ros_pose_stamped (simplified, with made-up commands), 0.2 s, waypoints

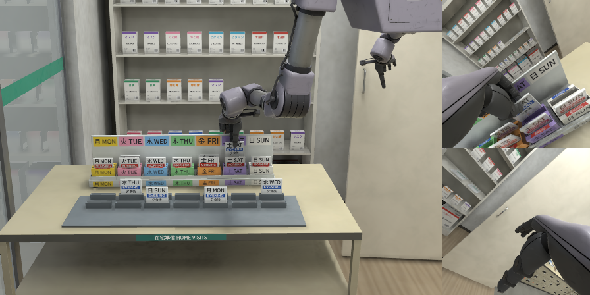R 768 -443 308, 25 -39 -89, 82 -40 41, 96, tips 15 -12 123, 26 105 124, 5 106 125, -16 106 122, -40 102 103. L 537 274 149, 13 -4 -99, -96 25 -14, 0, tips 15 -38 124, 21 -54 125, 5 -53 125, -12 -43 55, -28 -40 51. Base. Camera -1211 823 700, 92 -26 -30, -27 -96 0
right_pose: {position: {x: 0.7679, y: -0.4426, z: 0.3077}, orientation: {x: 0.837, y: 0.493, z: 0.010, w: 0.239}}
right_gripper: {position: 0.0960}
right_thumb: {thumb_x: 0.0150, thumb_y: -0.0121, thumb_z: 0.1231}
right_index: {index_x: 0.0259, index_y: 0.1054, index_z: 0.1244}
right_middle: {middle_x: 0.0050, middle_y: 0.1063, middle_z: 0.1253}
right_ring: {ring_x: -0.0161, ring_y: 0.1062, ring_z: 0.1217}
right_little: {little_x: -0.0397, little_y: 0.1020, little_z: 0.1032}
left_pose: {position: {x: 0.5368, y: 0.2741, z: 0.1490}, orientation: {x: -0.610, y: 0.789, z: -0.056, w: 0.042}}
left_gripper: {position: 0.0001}
left_thumb: {thumb_x: 0.0153, thumb_y: -0.0385, thumb_z: 0.1240}
left_index: {index_x: 0.0211, index_y: -0.0542, index_z: 0.1251}
left_middle: {middle_x: 0.0050, middle_y: -0.0529, middle_z: 0.1253}
left_ring: {ring_x: -0.0118, ring_y: -0.0426, ring_z: 0.0554}
left_little: {little_x: -0.0277, little_y: -0.0400, little_z: 0.0505}
base: {forward: 0.0000, left: 0.0000, turn_left: 0.000}

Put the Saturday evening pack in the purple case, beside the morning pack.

right_pose: {position: {x: 0.7679, y: -0.4426, z: 0.3077}, orientation: {x: 0.837, y: 0.492, z: 0.010, w: 0.239}}
left_pose: {position: {x: 0.5363, y: 0.2736, z: 0.1434}, orientation: {x: -0.589, y: 0.805, z: -0.050, w: 0.035}}
left_gripper: {position: 0.0000}
left_thumb: {thumb_x: 0.0163, thumb_y: -0.0510, thumb_z: 0.1193}
left_index: {index_x: 0.0201, index_y: -0.0467, index_z: 0.1222}
left_middle: {middle_x: 0.0050, middle_y: -0.0470, middle_z: 0.1222}
left_ring: {ring_x: -0.0116, ring_y: -0.0423, ring_z: 0.0558}
left_little: {little_x: -0.0274, little_y: -0.0397, little_z: 0.0507}
base: {forward: -0.0002, left: 0.0003, turn_left: 0.000}
